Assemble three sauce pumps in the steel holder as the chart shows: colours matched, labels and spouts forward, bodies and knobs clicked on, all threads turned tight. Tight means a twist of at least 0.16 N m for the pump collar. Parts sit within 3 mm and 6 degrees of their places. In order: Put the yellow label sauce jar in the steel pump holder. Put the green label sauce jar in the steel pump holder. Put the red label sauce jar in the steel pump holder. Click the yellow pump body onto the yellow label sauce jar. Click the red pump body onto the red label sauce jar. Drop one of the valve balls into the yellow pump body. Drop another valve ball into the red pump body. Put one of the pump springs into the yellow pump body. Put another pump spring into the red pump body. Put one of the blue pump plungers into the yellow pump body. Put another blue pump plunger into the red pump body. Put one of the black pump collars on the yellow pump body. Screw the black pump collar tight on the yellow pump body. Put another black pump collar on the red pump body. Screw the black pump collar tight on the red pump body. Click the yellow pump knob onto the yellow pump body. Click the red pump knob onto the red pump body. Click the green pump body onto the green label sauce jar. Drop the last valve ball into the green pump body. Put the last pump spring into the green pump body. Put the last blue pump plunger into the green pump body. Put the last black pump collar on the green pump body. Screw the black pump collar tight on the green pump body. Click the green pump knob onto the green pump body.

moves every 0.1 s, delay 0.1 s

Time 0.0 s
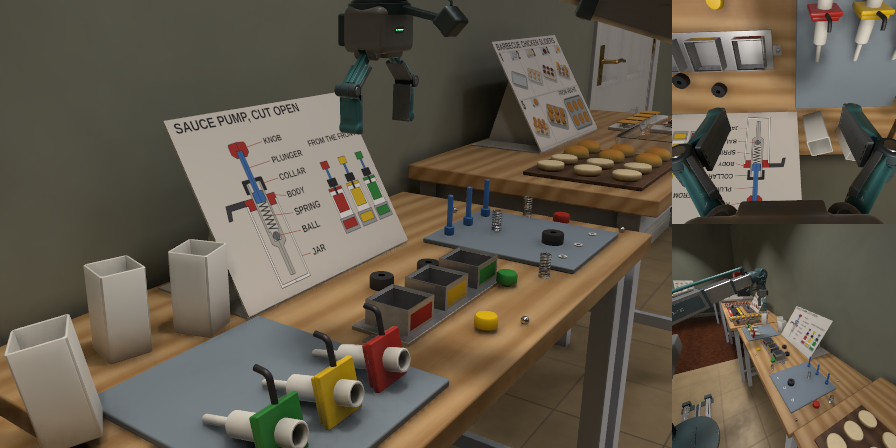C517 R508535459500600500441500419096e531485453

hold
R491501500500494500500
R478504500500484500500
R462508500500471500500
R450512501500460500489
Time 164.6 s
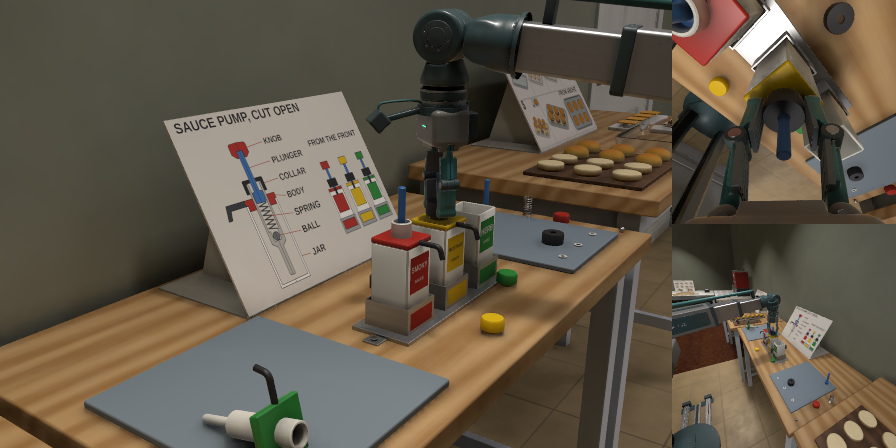C517 R532568497500600500476500597037e554514486

hold
R500500500500500500510
R500500500500500500509
hold
hold
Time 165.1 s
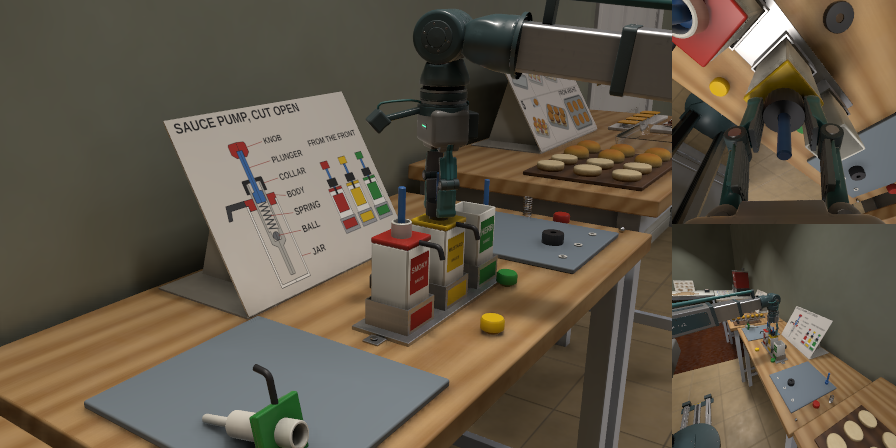C517 R532568497500600500476500597043e554514486

hold
hold
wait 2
R500485500
R500469500500499500500
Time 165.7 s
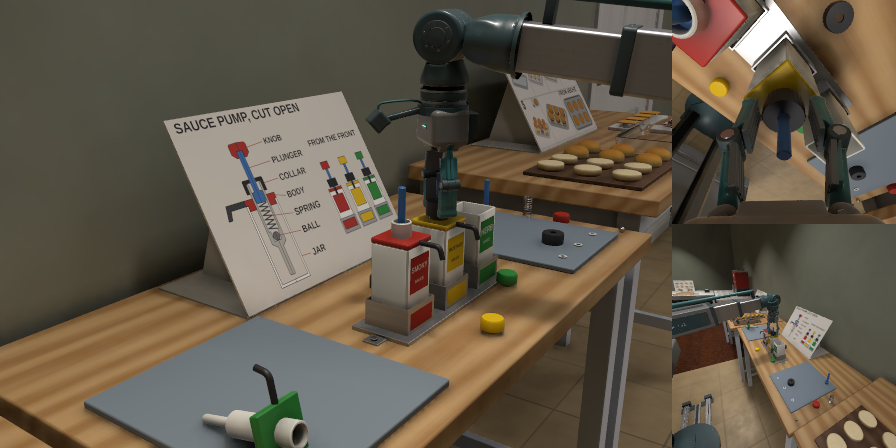C517 R532567497500600500476500597045e554513486

R500456500500490500500
R499453501500478500500
R495458504500465500500
R491466507500456500512
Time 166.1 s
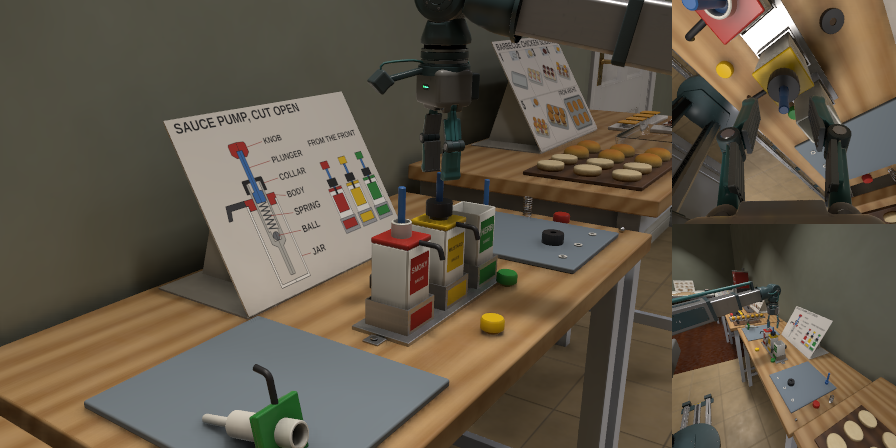C517 R532551497500600500455500589045e554499487

R486481512500451500500
R482495515500450500500
R481508516500450500500
R482516514500450500500
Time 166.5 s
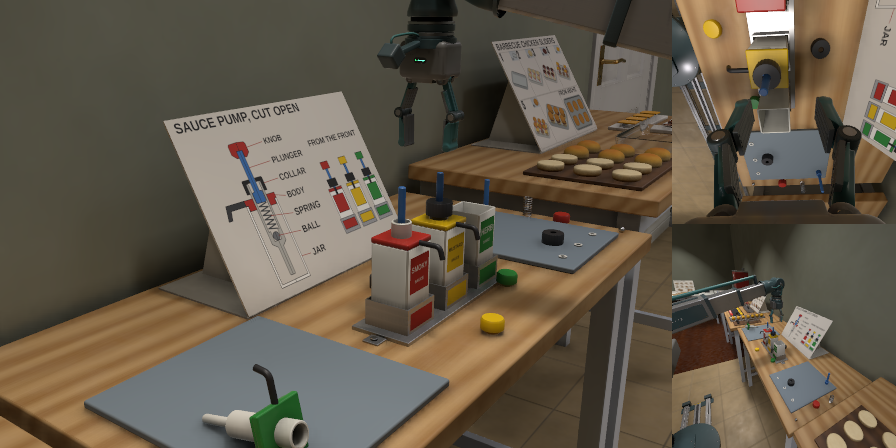C517 R526547502500600500412500548057e548496491

R484521512500450500500
R486523510500450500500
R488524509500450500500
R490525508500450500500
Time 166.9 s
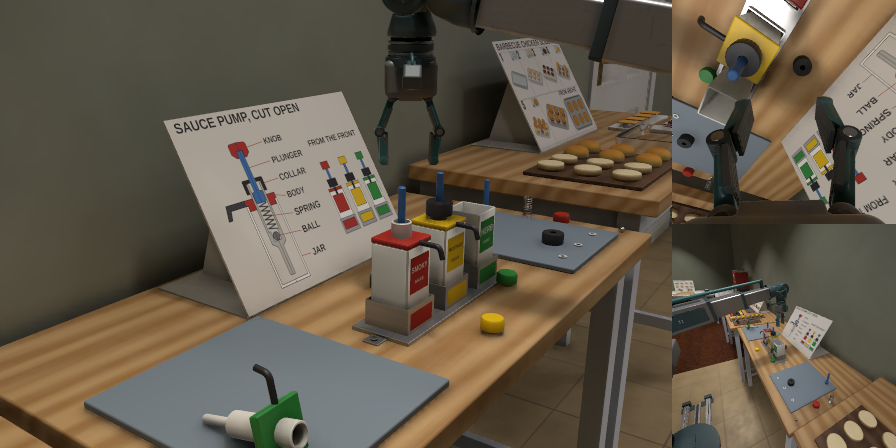C517 R521554505500600500400500495057e544500494

R491525508500450500500
R491525507500450501500
R492526506500450501500
R493526505500450500500
